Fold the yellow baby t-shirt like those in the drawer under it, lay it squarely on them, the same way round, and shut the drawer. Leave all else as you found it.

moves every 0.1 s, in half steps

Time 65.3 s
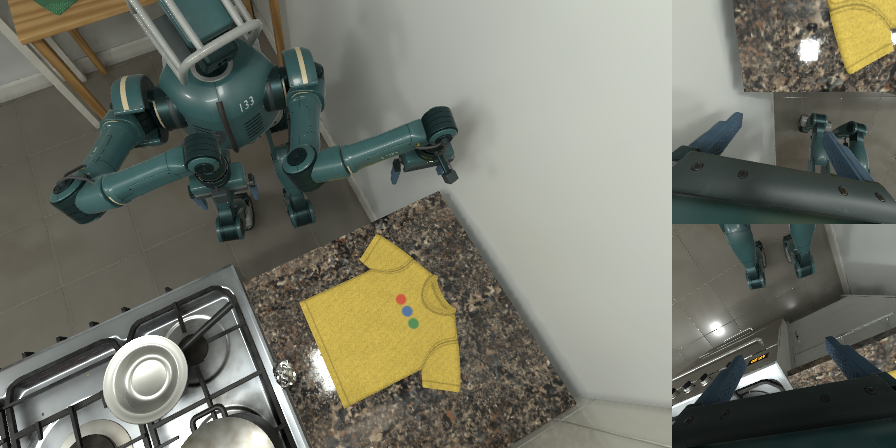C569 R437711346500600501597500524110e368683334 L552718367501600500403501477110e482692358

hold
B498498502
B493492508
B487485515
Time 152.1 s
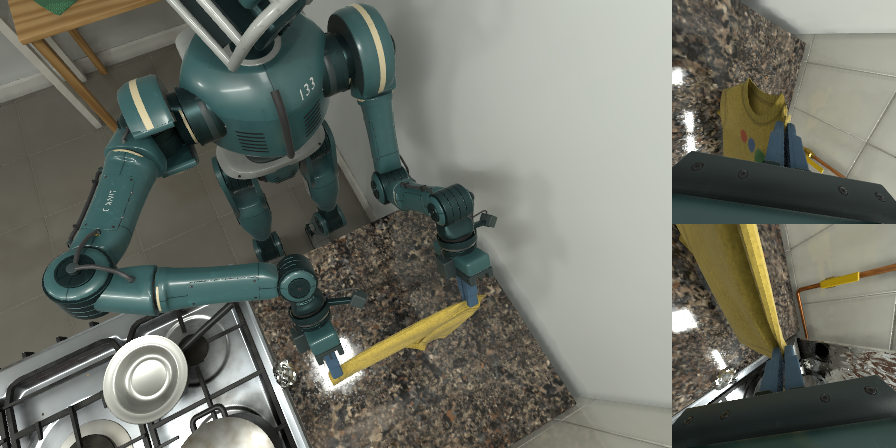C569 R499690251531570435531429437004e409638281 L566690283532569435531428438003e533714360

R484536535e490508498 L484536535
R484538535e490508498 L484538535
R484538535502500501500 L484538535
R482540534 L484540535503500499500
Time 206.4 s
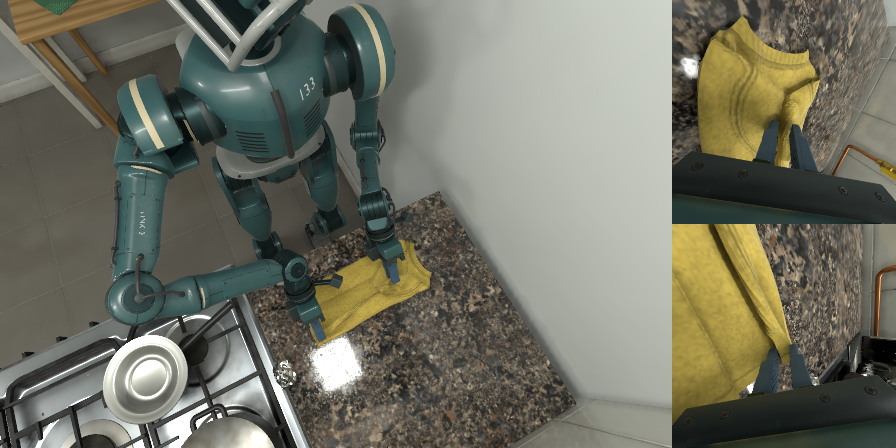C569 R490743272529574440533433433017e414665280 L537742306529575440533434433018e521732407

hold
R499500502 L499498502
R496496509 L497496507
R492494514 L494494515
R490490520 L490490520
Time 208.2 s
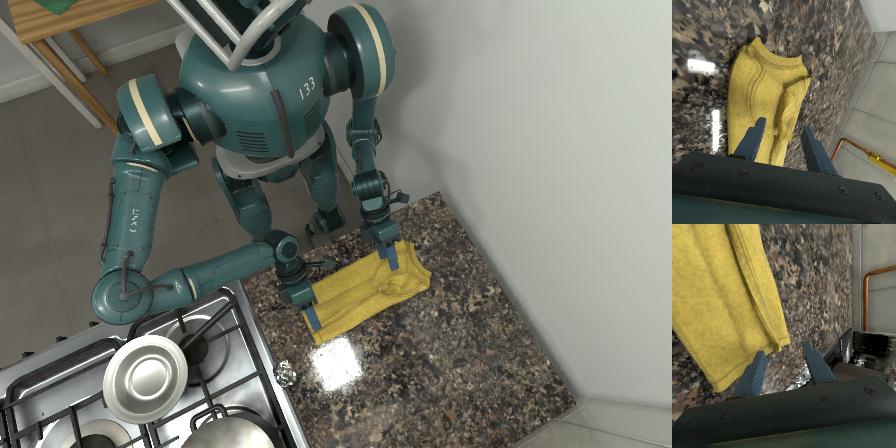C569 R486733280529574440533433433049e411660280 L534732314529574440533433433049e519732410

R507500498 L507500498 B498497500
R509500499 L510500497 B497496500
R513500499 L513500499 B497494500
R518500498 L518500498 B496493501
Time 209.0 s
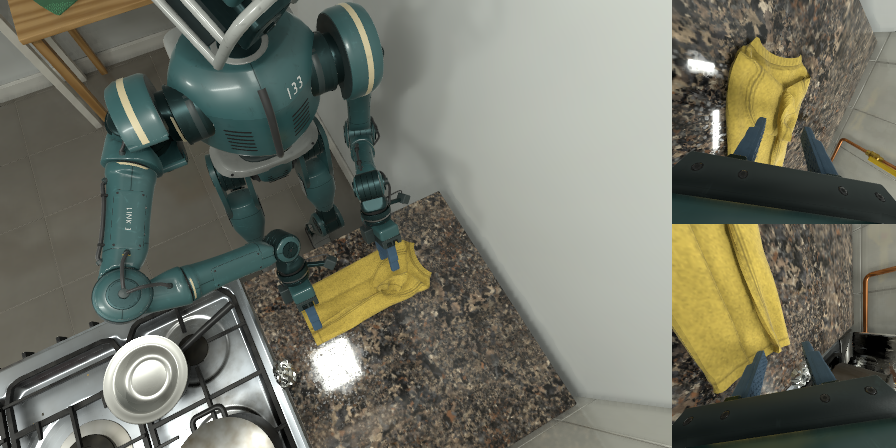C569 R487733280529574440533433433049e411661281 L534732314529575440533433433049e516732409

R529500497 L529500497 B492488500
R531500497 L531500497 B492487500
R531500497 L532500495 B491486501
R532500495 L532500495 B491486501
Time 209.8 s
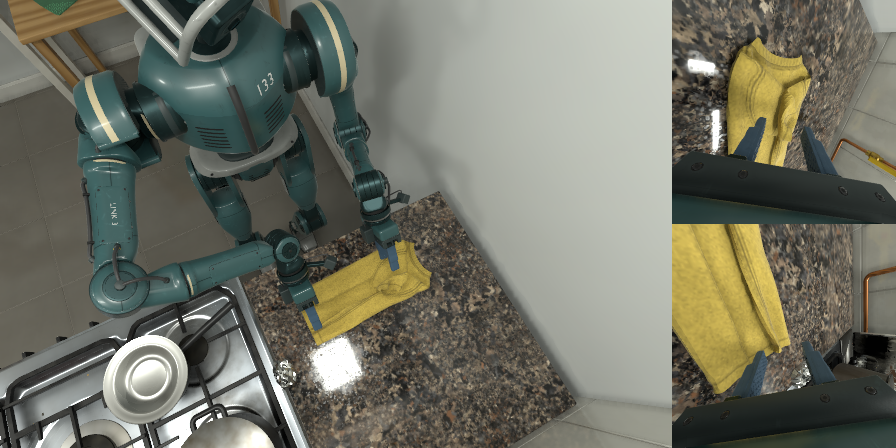C569 R487733280530574440533433433049e409662284 L534732314529575440534433433049e509731410

R527498496e526496506 L529500497e522494498 B492487500
R527500496 L527500496 B493488501
R524500499501502498500 L525500497 B493489501
R522500498 L522502498 B494491500
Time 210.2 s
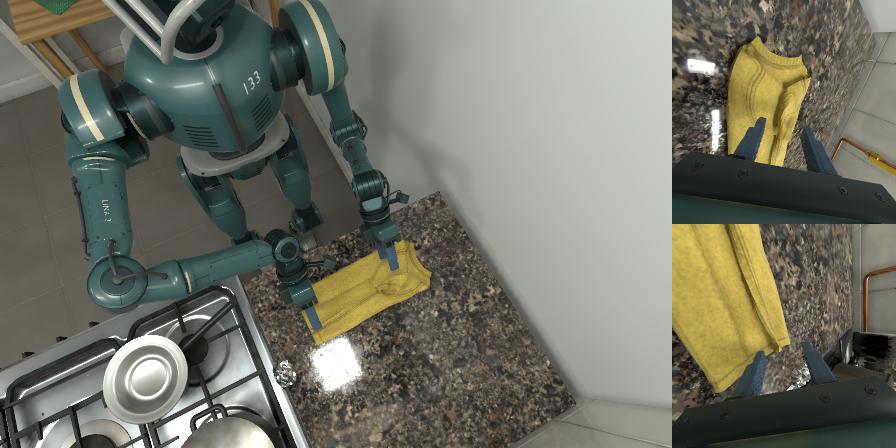C569 R487733280530574440533433433049e408662286 L534732314529575440534433434049e507730410

R520498497500500500500 L520500497 B494492500
R518500498 L516498498 B495493500
R513500499 L513500499 B496494500
R509500499 L509500499 B498495500
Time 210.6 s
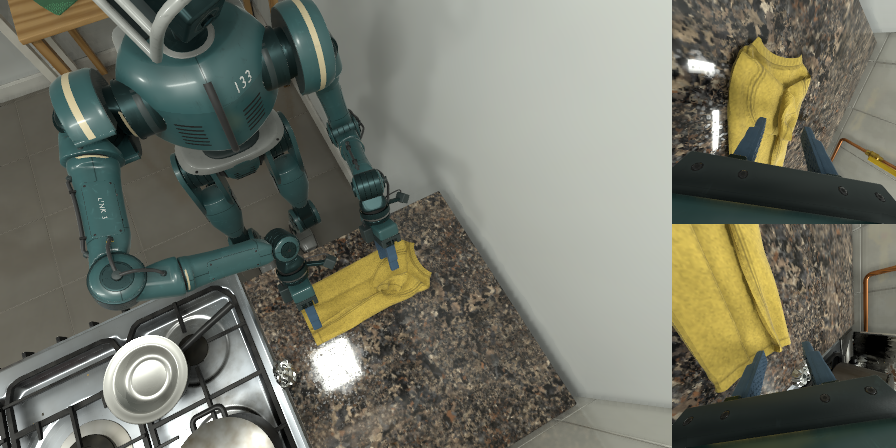C569 R487733280530574440533433433049e407663287 L534732314529574440534433434049e505730410

R505500498 L507500498
hold
hold
hold
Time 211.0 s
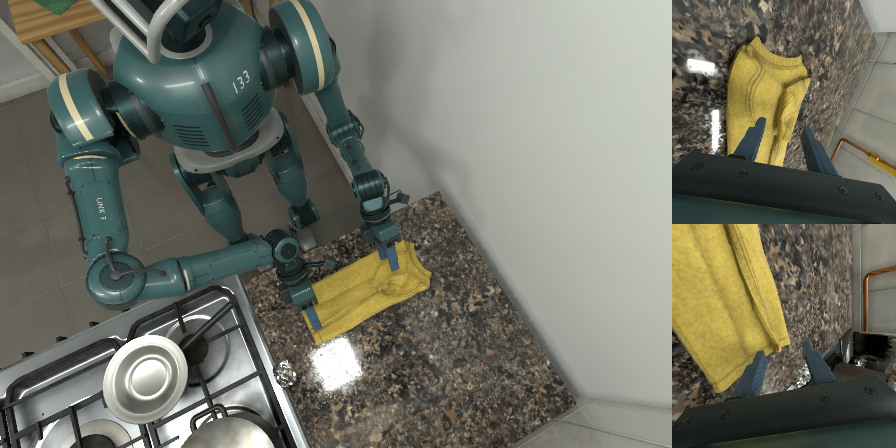C569 R487733280530574440533433433049e407663287 L534732314529574440534433434049e505730410

hold
L500498500
R500490500e500490500 L500490500e500490500
R500476500e500476500 L500476500e500476500
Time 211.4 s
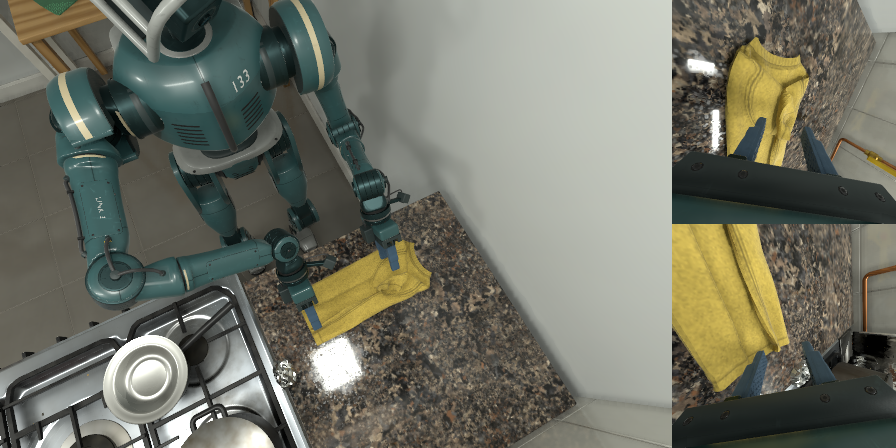C569 R487732280530574440533433433049e407662287 L534730314529575440534433434049e505729410

R500466500e500466500 L500468500e499466502
R500472500e500470500 L500472500e499470502
R500486500 L500486500e499484502
hold
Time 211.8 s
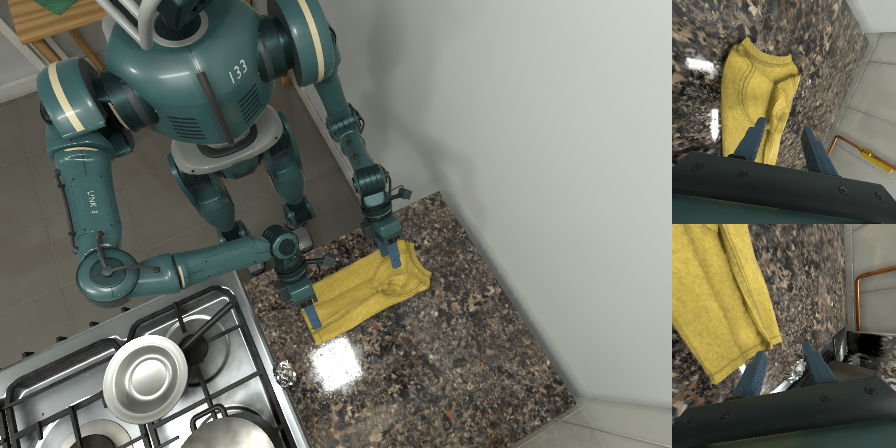C569 R487727280530574440533433433049e407656287 L534725314529574440534433434049e505723410

hold
hold
hold
L502498490506500502478
L506500479513500505462
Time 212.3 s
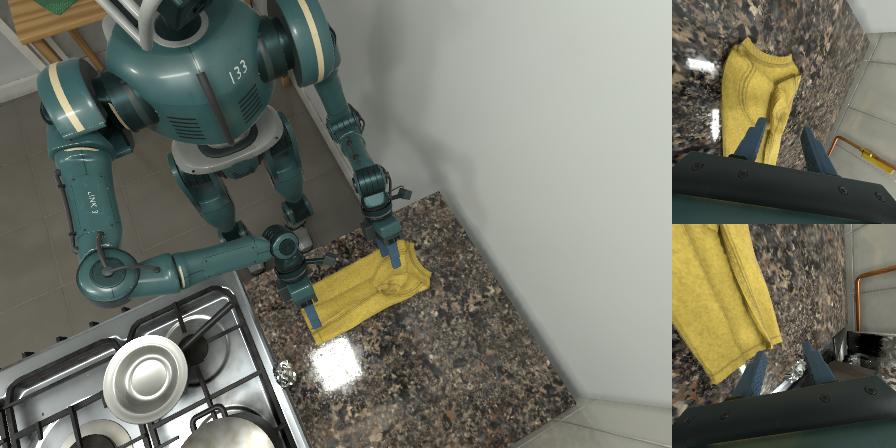C569 R487727280530574440533433433049e407656287 L534725314529575441534434433044e505723408

L508502469518500509500
L509502467520502510465
L508502464522502511500
L510504463524500510500
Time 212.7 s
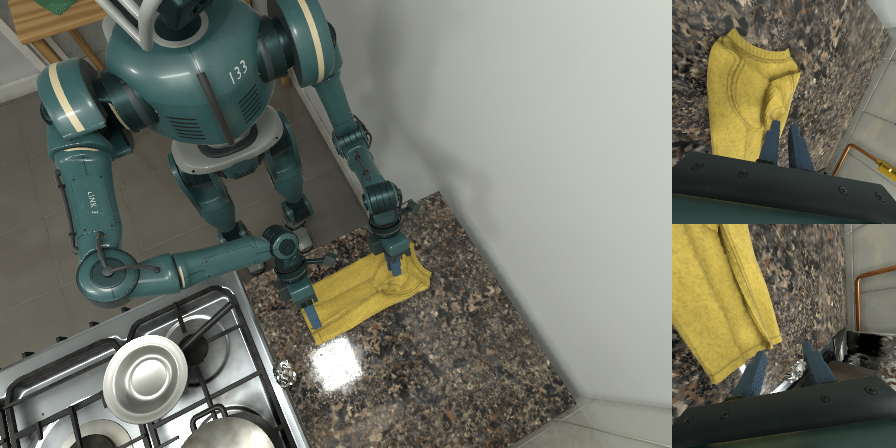C569 R487727280530574440533433433049e407656287 L536726307523585452538447424008e510720394

L508506462525500512500
L508506462525500512500
L510508465525502512500
L508512469524502510500
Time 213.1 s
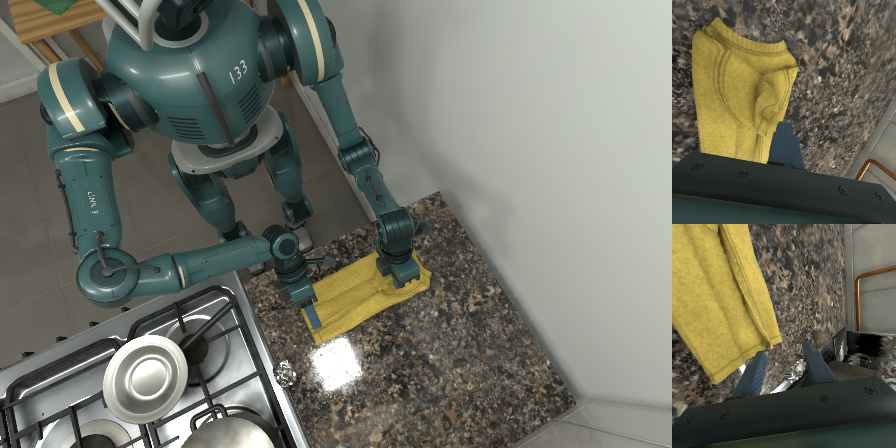C569 R487727280530574440533433433049e407656287 L538727299515594469542466416000e513713379

L506516474522500511500
L506518479518500509500
L507522483517500507500
L503526486515500506500
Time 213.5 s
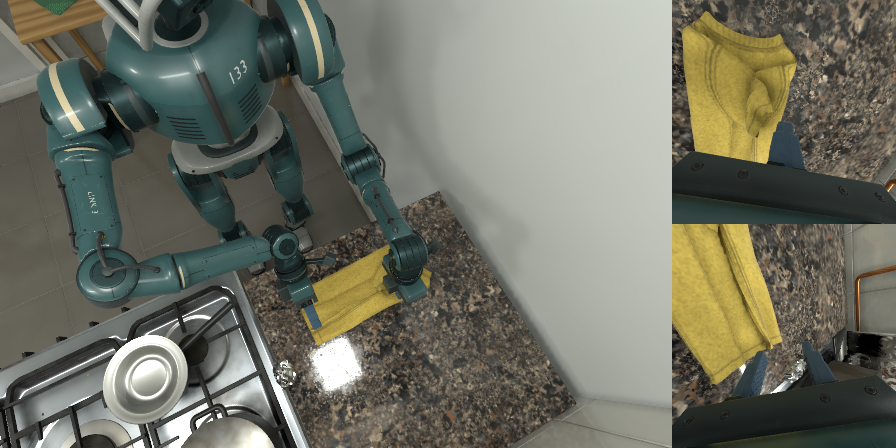C569 R487727280530574440533433433049e407656287 L540731294508598483543481412000e515707369

L502528490513500505500
L503528493510500506500
L502526494509500506500
L501524496509500504500
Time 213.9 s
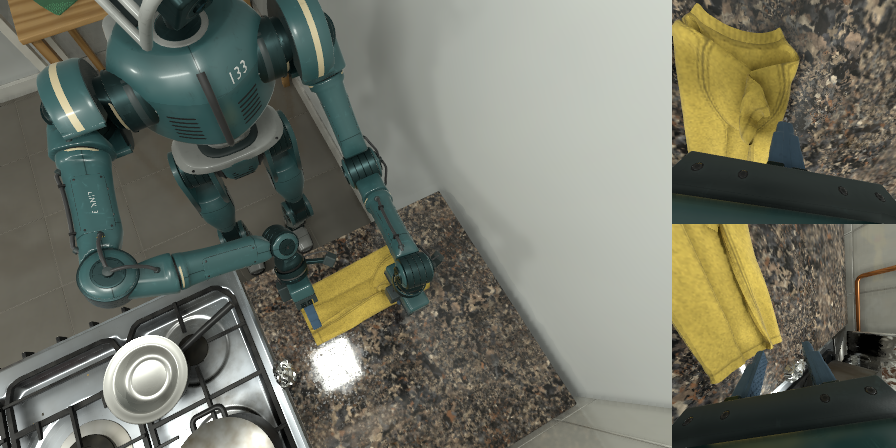C569 R487727280530574440533433433049e407656287 L540737293503600492544491411000e515704365

L501520496507500503500
L501518498506500502500
L499512504
L496504509
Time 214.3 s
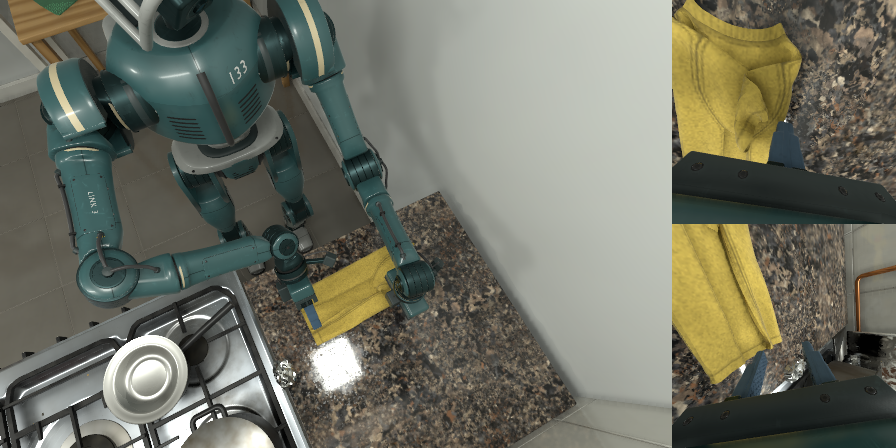C569 R487727280530574440533433433049e407656287 L540741292502600496544496410000e515702364

L496500516498500499500
L495500517496500499500
L494500519496500499500
L494502519496500499500
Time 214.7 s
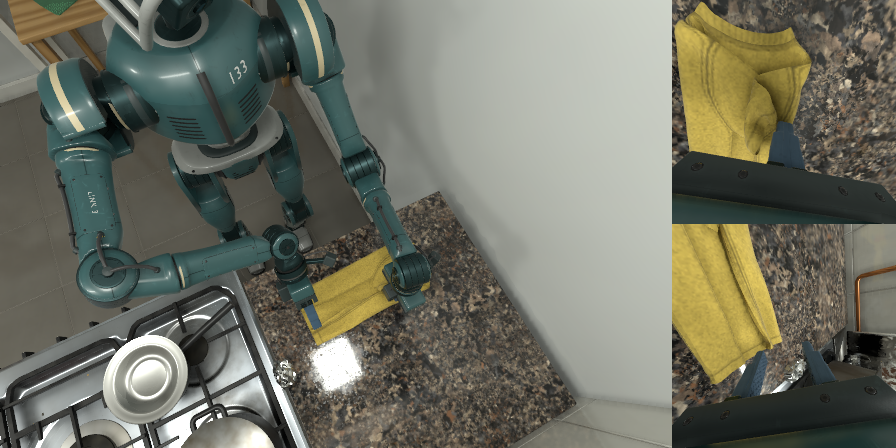C569 R487727280530574440533433433049e407656287 L539741296503600494544493410000e514706368

L494502521496500499500
L493500523496500499500e502518529
L493500523494500498500
L491500522494500498500
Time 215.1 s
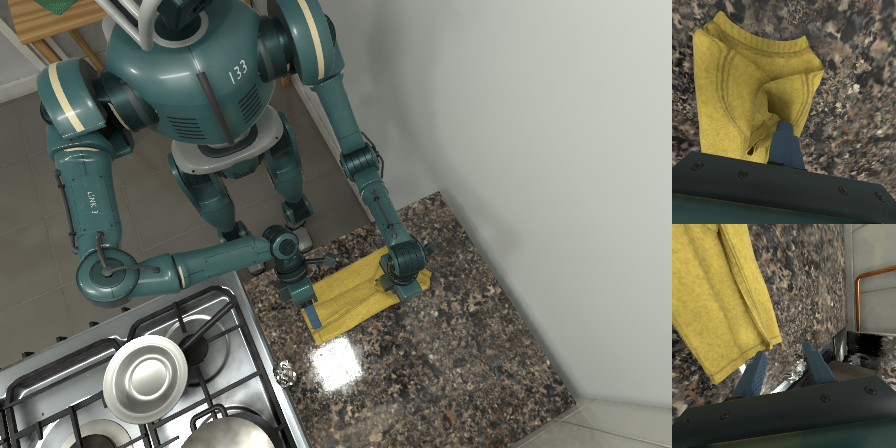C569 R487727280530574440533433433049e407656287 L537741300504599491544490411000e514710374

L490502524496500499500
L492500525496500499500
L492502525494500498500
L492500525494500498500
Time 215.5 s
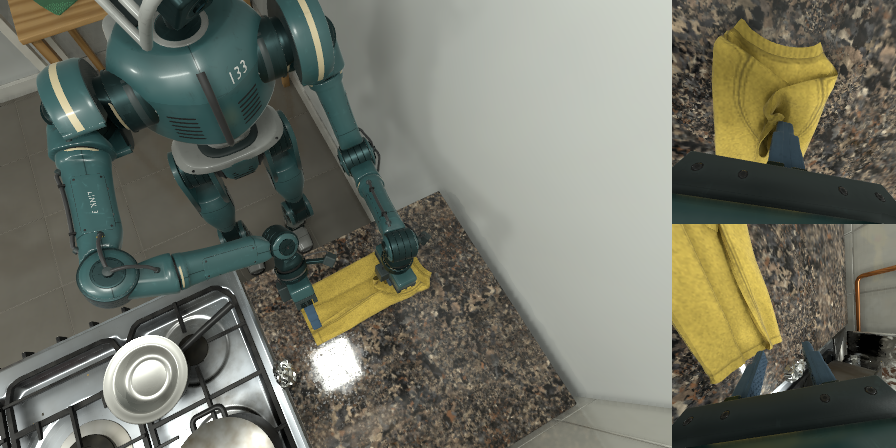C569 R487727280530574440533433433049e407656287 L536741306506599487543486411000e513714380

L492500527495500496500
L492500527495498496500
L492502527496498499500
L492502525496500499500
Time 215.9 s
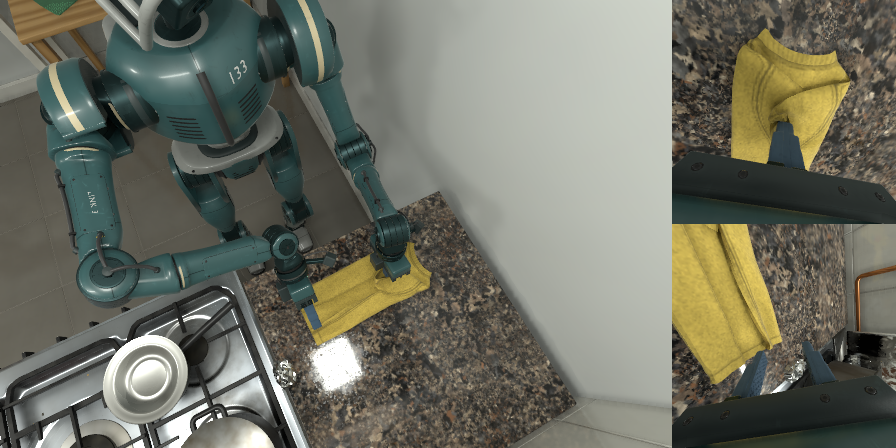C569 R487727280530574440533433433049e407656287 L534741311508598483544481412000e511717387

L493500523494500498500
L493500523494500498500
L493500523496500499500
L493502523496500499500
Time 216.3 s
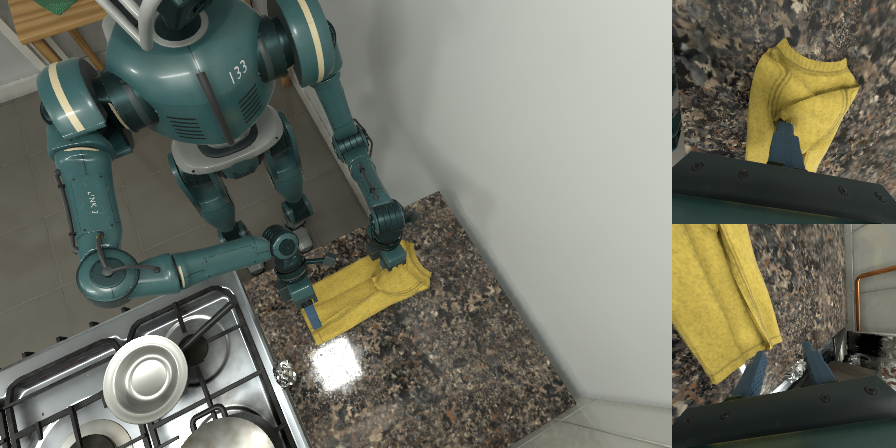C569 R487727280530574440533433433049e407656287 L532741316510597480543477413000e509720393

L494502521496500499500
L494502521496500499500
L494500519496500499500
L494500515496500499500e501504524
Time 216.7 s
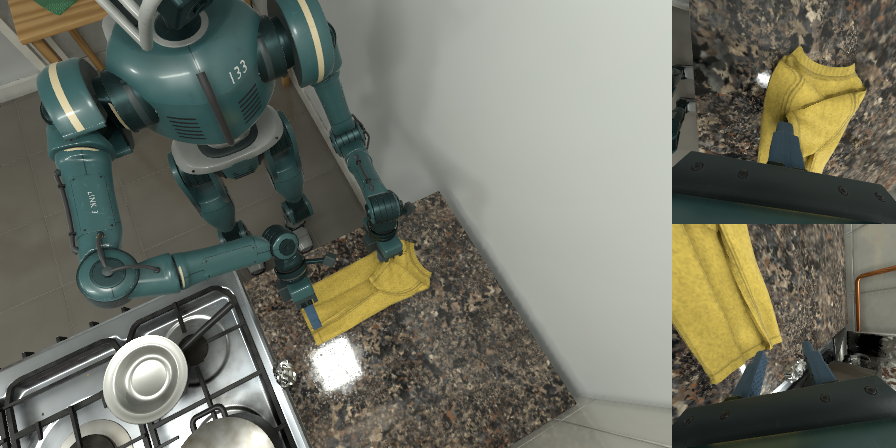C569 R487727280530574440533433433049e407656287 L531741320511597477543474413000e508722398

L495500513
L497500514499500497500
hold
hold
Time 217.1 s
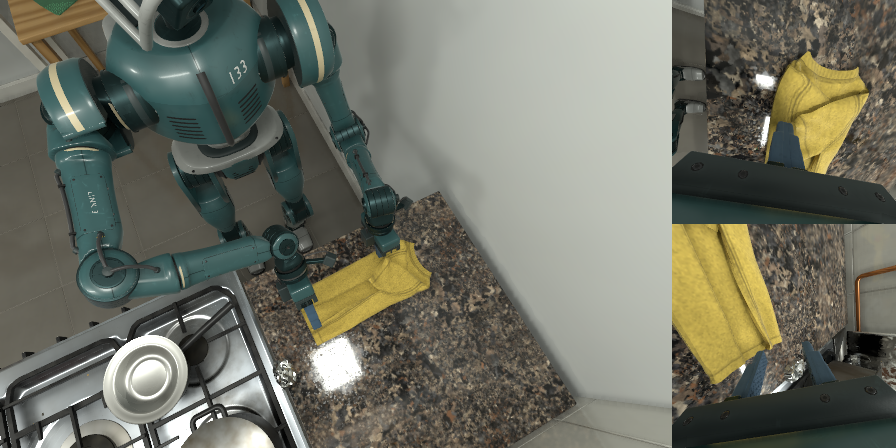C569 R487727280530574440533433433049e407656287 L530741323512596475542472414000e508722402

hold
R504500501504500501511 L501494496498500499500
R506500502509500504527 L504488495
R507502503512500507500 L509484493496500499500
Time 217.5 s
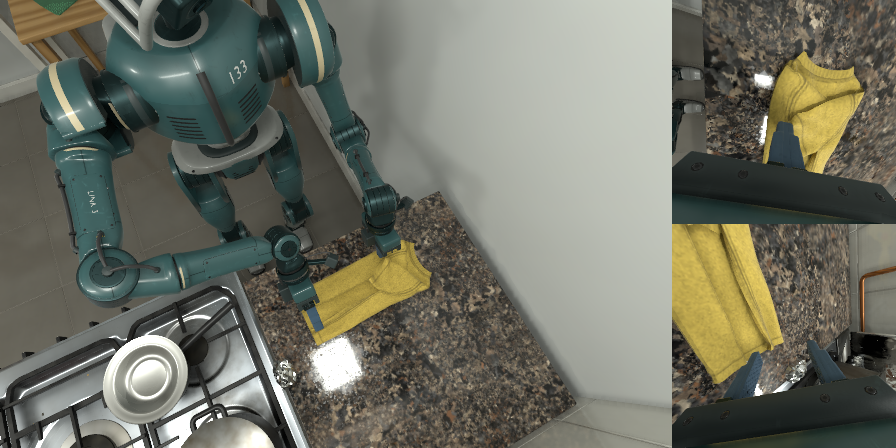C569 R487727280528577443534436431067e407656287 L530740322513596474542471414000e508722401

R509504506514500508527 L512484492496500500522
R510504506514498508500 L513484490496500500500
R509506506517498507500 L513484488498500499540
R509508506519500507500 L519486486502500501535
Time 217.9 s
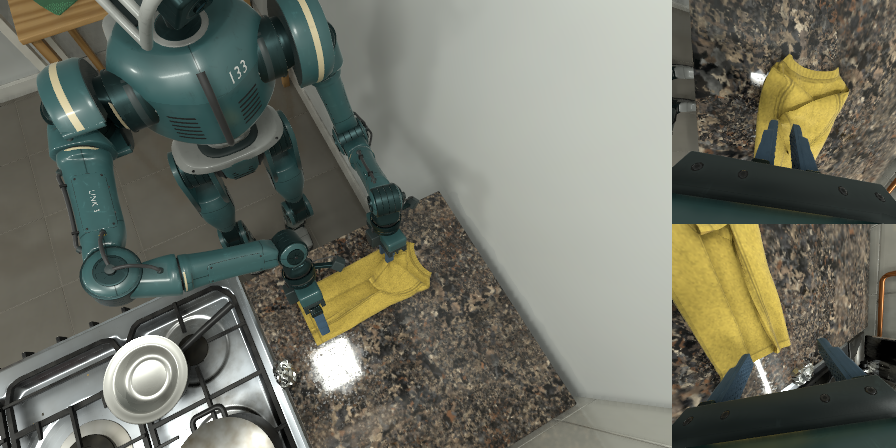C569 R489728281524585452538447424090e409656288 L533736320513595472542469415023e509721399

R508508507518500509500 L522490483506500502540
R508510507518500509500 L527494481509500504539
R508512507520500510500 L528496479513500505540
R506514507522498511500 L527500481516500509540
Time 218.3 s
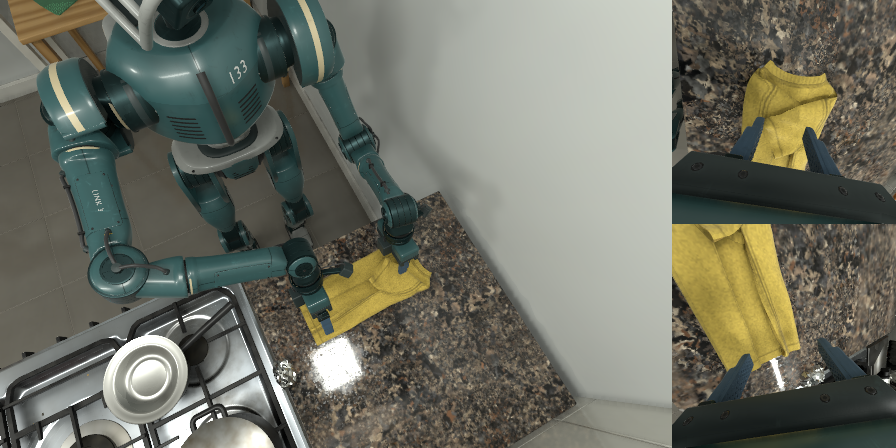C569 R491731283517592465541461418090e411657289 L539735316510597480543478413059e514718391

R504516506520498510500 L527504481516502509500
R504516506520500508500 L524508482517500507500
R504516506520500510500 L521510485517500507500
R502516505520500510500 L514512491513500505500
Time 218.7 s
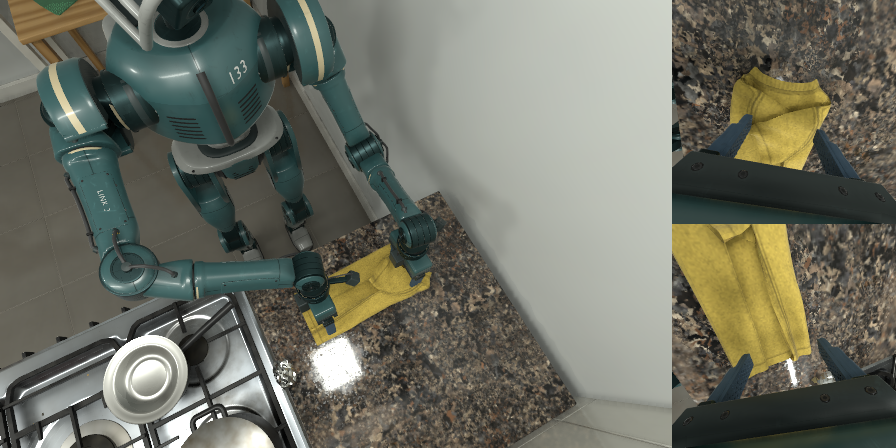C569 R492734284510597479544476413090e414659290 L544737313504600492544491411085e518713382

R503518508518500509500 L510512496509500504500
R500520504518500509500 L507512498507498503500
R500518504517498507500 L504510500505498504500
R500518504515500506500 L501510503505498504500
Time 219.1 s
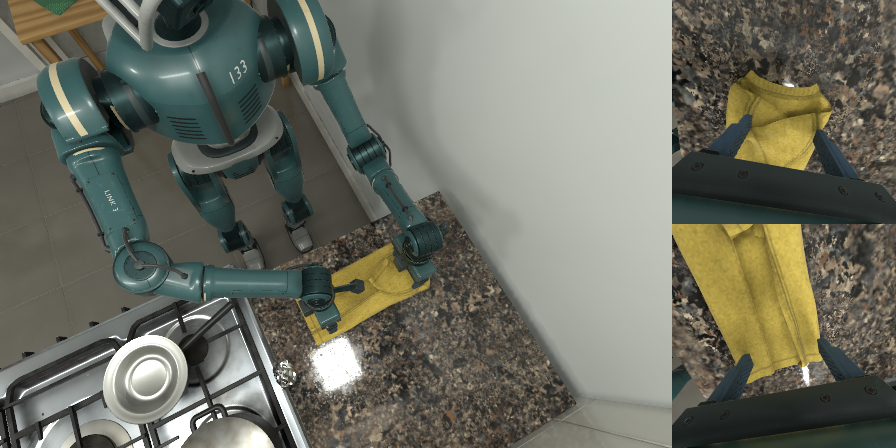C569 R492738285505600491545490411090e417663293 L545739312501600497545497411085e519711380

R499516504514500508500 L499510504
R499516504512500507500 L499510504504500501500
R499514504511500504500 L499510504504500501500
hold
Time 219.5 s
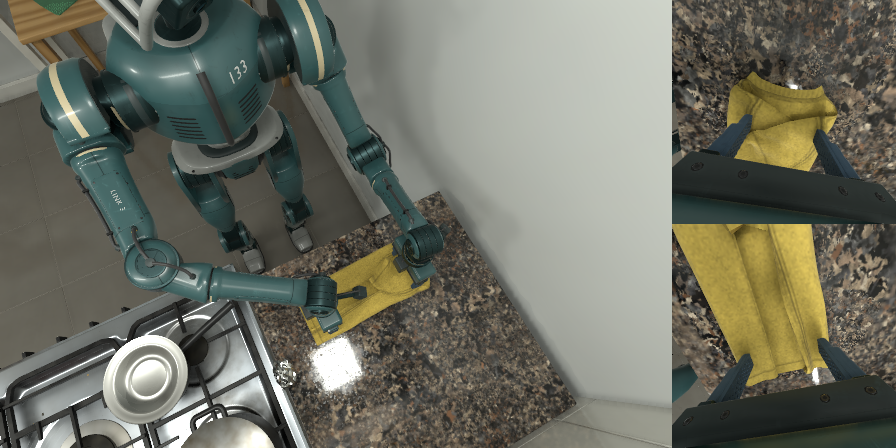C569 R492741286500600500545500411090e420666295 L545741313499600499545500411085e519711379

hold
hold
R500502500
L500502500
R500504500 L500504500
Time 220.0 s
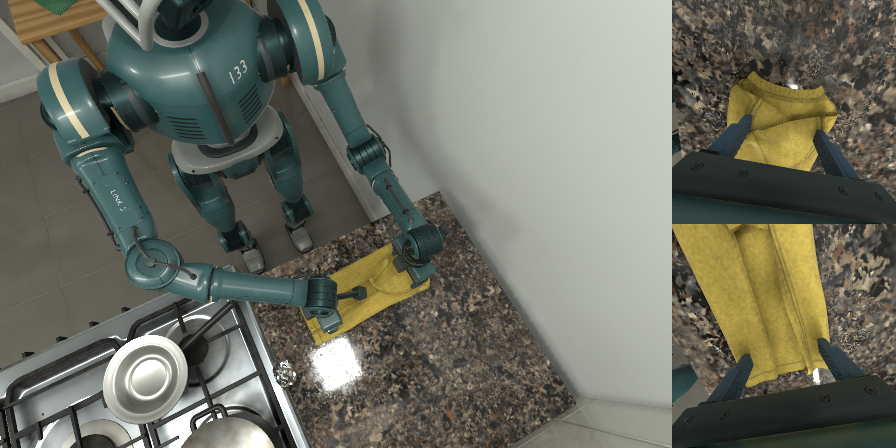C569 R492741286500600500545500411090e420666295 L545741313500600499545500411085e519711379

R500504500 L500504500
R500504500 L500504500
R500504500 L500504500
R500504500 L500504500
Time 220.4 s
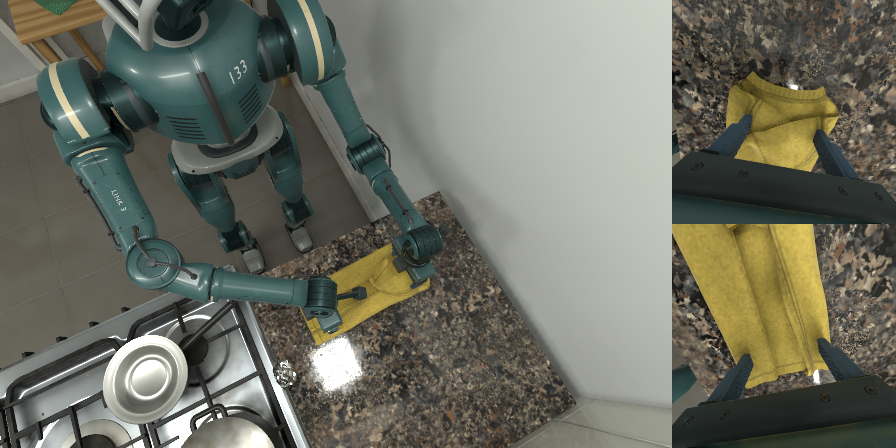C569 R492742286500600500545500411090e420666295 L545742313500600499545500411085e519711380

R500504500 L500504500
R500504500 L500504500
R500504500 L500504500
L500504500
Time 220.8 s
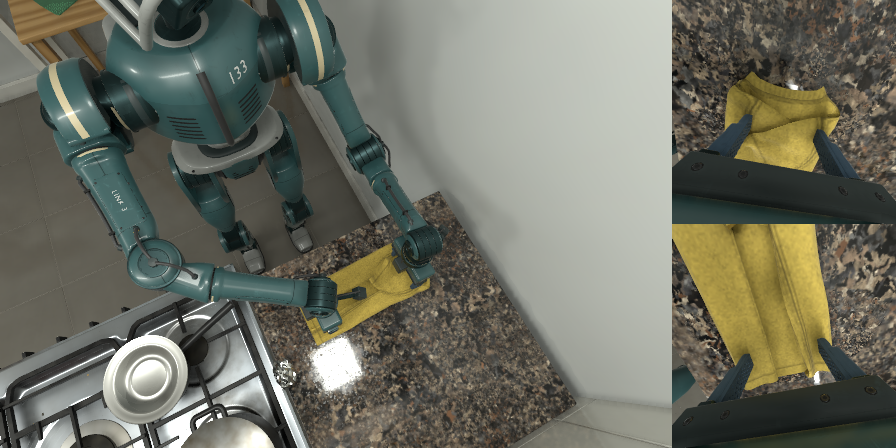C569 R492743286500600500545500411090e420667295 L545743313500600499545500411085e519711380

R500502500 L500504500
R500504500 L500504500
R500504500 L500504500
R501504498 L500504500
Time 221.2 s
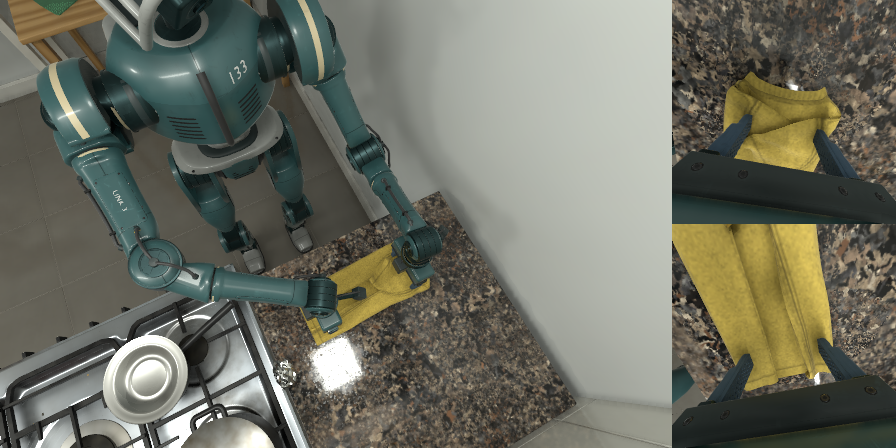C569 R492744286500600500545500411090e421667296 L545744313500600499545500411085e518711380

R501504498 L500504500
R500504500
R500504500 L500502500
L500504500
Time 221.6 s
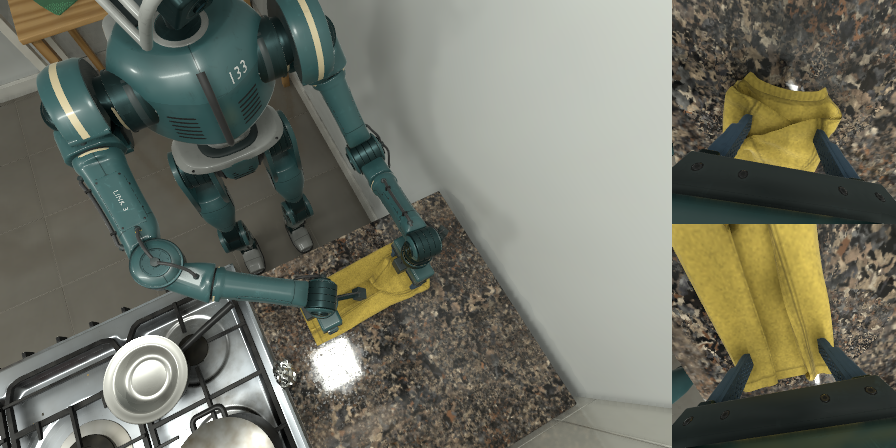C569 R492744286500600500545500411090e421668296 L545744313500600499545500411085e518711380

R500504500
L500504500
hold
hold
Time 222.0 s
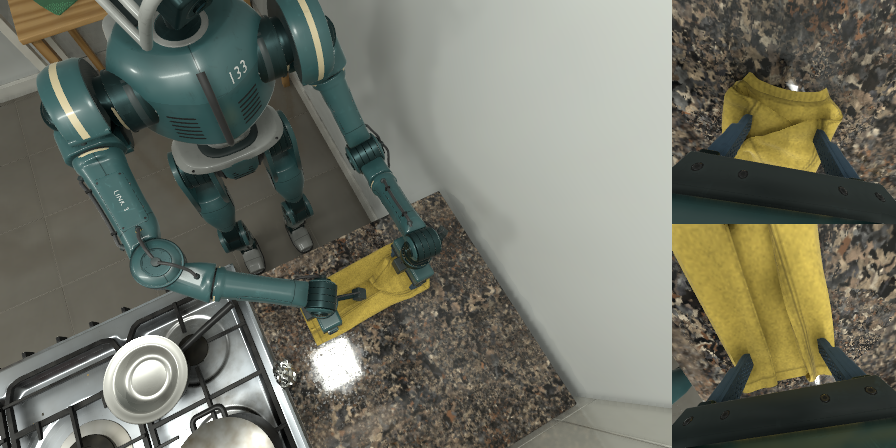C569 R492745286500600500545500411090e421668296 L545745313500600499545500411085e518711380

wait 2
R500502500
R500504500 L500502500
R500504500 L500504500
R500504500
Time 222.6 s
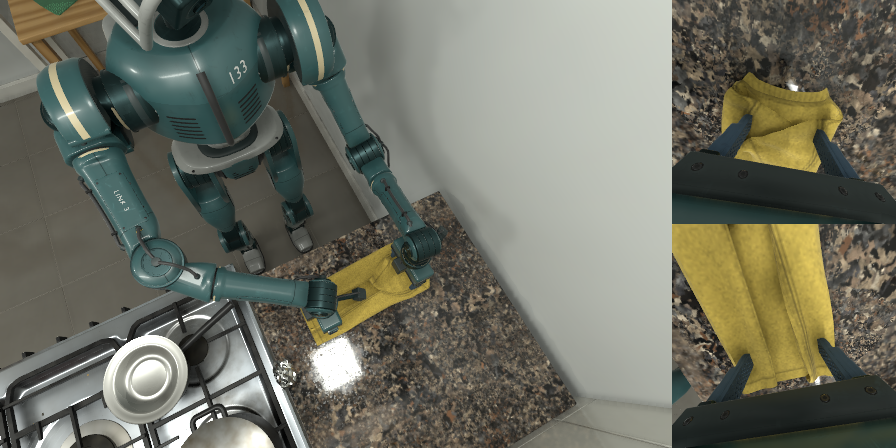C569 R492745286500600500545500411090e421668296 L545745313500600499545500411085e518712380

R500504500
R500504500
hold
L500504500
R500502500
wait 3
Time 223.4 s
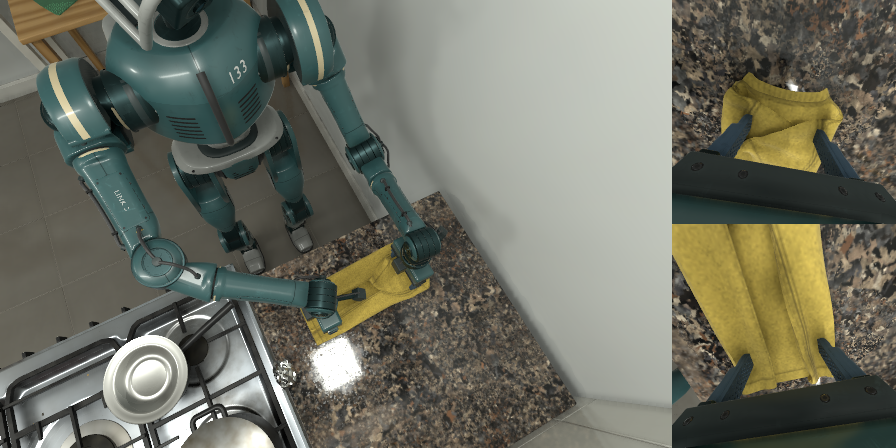C569 R492746286500600500545500411090e421668296 L545745313500600499545499411085e518712380

R497502501500502500500 L501502496502502501500
R494502504500506500500 L501502492503506499500
R491504507500510500500 L499504487503510499500
R487504510500514500500 L498504484503512499500
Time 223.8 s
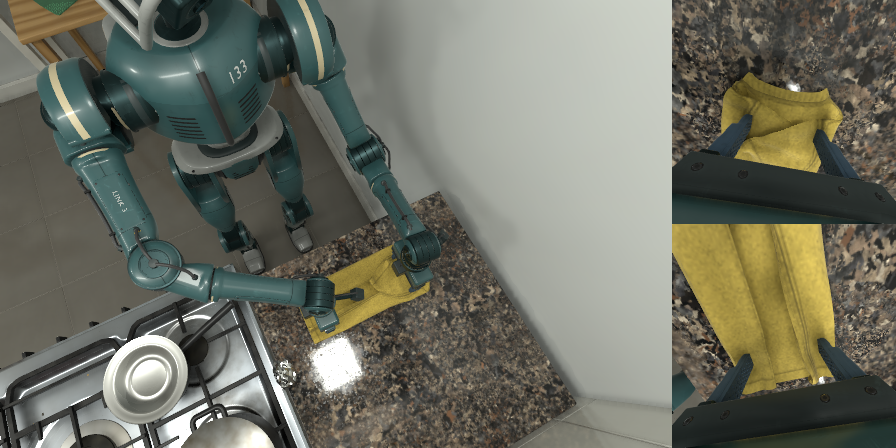C569 R490746287500600500541500409089e420668295 L545745311500600500541500409085e519711379

R484502513500516500500 L497502481501516498500
R484502513501516498500 L497504480501518498500
R484504513501518498500 L495504479501518498500
R485504516501520498500 L494502476501520498500
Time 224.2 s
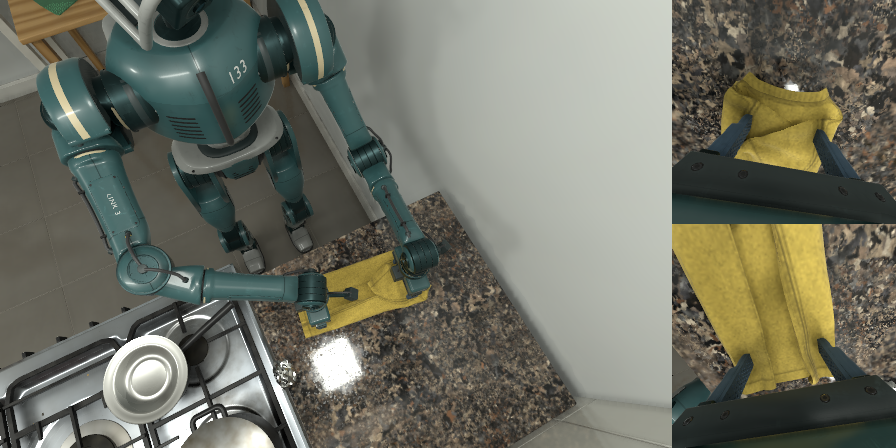C569 R487746290501600501529500404089e416668293 L544745307502600500529500404085e519709376

R484504517501520496500 L493504476501520496500
R484504517500520496500 L493504476501520496500
R484504517500520496500 L493502476501520496500
R485504516501518496500 L493504476501520496500
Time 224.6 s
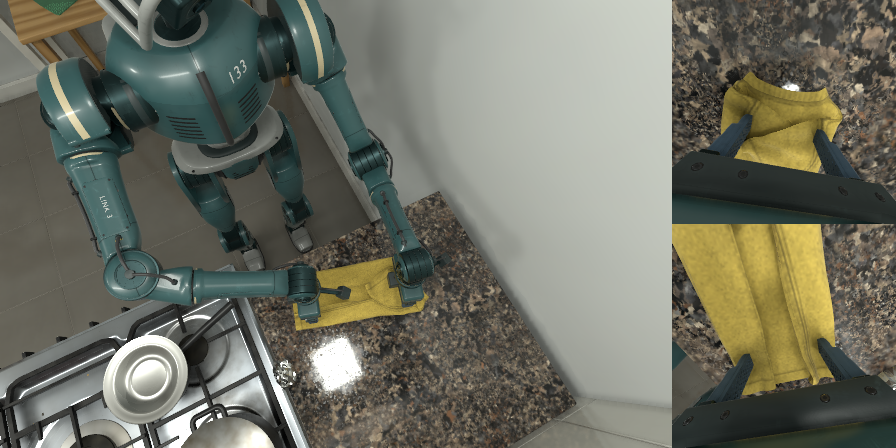C569 R484746294504600500514500401089e411668291 L543745302505600501515500401085e519706372

R487504516501518496500 L494504478501520496500
R490504515500516496500 L493504480501518496500
R492504514500514496500 L492504482501516496500
R494504510500512496500 L493504484501512496500
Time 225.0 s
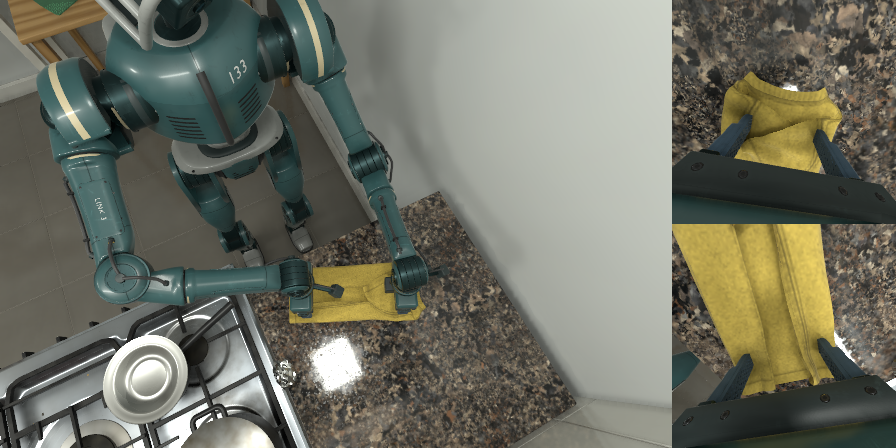C569 R482746296507600500504500400089e407669290 L542745299507600500504500400085e519704370

R495504507501510498500 L494504489501508496500
L496504494501504498500
L501504498500502500500
hold
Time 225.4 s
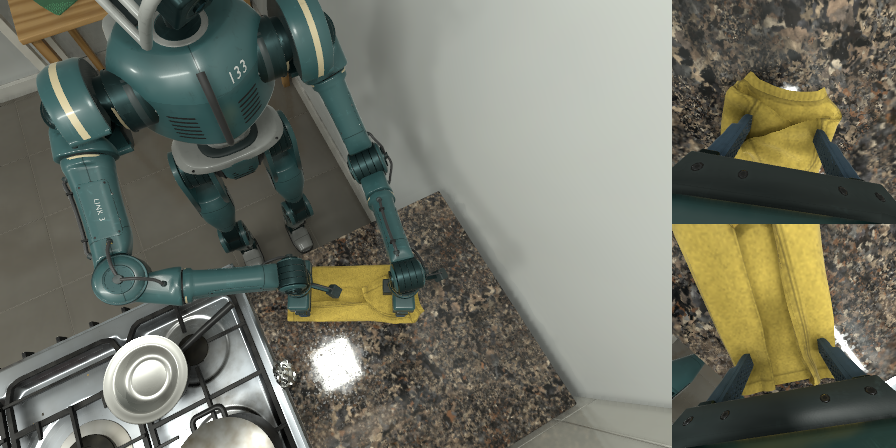C569 R481746297508600501500501400089e406669289 L541745297509600500500500400085e519704369

hold
hold
R499504502498502499500 L499504497501502498500
R496504505497506497500 L497504492501508498500
R494504509498510495500 L494504487501512496500
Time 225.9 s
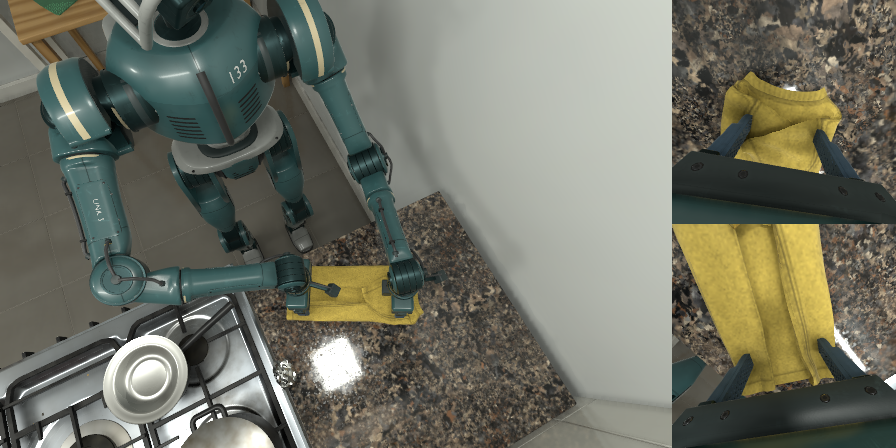C569 R481746298510599499497500400089e405669289 L541745296510600499497500400085e519704368

R494504510500514496500 L491504484501514496500
R493504512500514496500 L490504481501514496500
R493506512498516495500 L489504478500516496500
R492506514498518495500 L487504478500518494500
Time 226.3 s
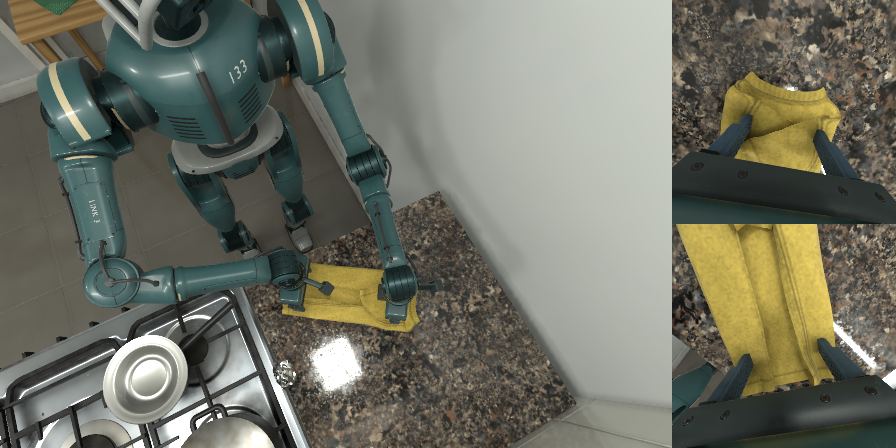C569 R479746300514599498485500401089e402670288 L539745292513599498486500401085e518702366

R493506517498518495500 L487504478500520494500
R493506517498518495500 L485504477498520493500
R494506515498520495500 L484506474498520493500
R493506517498522493500 L481504473498522493500
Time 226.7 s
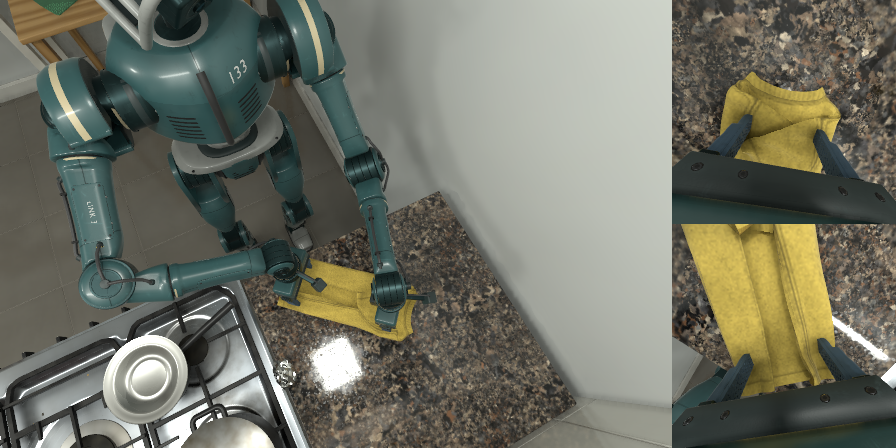C569 R478746304517598495474500404089e399671288 L536745288517598495474500404085e517701364

R495506517498522493500 L481504473498522493500
R498506516496522494500 L478506474498522493500
R498506516496522494500 L478506474498524493500
R497506518496522494500 L478506474498524493500
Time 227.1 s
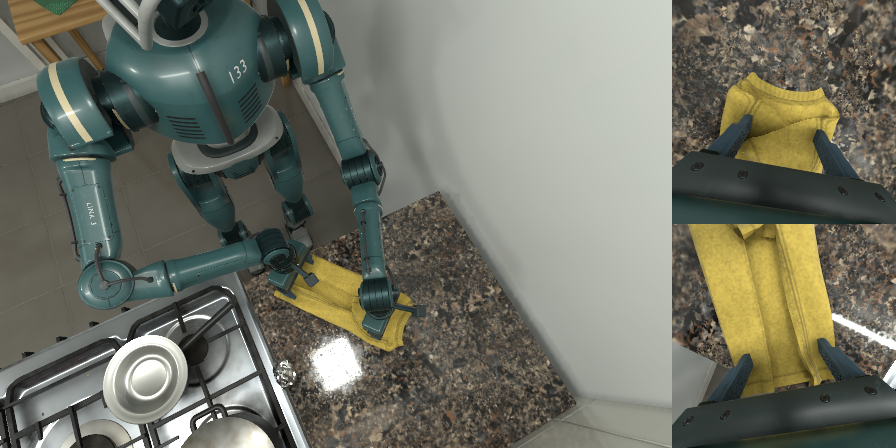C569 R477745308521597490457500410089e398673288 L531745282521597490456500410085e515700362

R498506516496524494500 L476506473498524495500
R500508517495524496500 L474506474498524495500
R502508516497524497500 L474506474498524495500
R502506516497524497500 L474506474498524495500
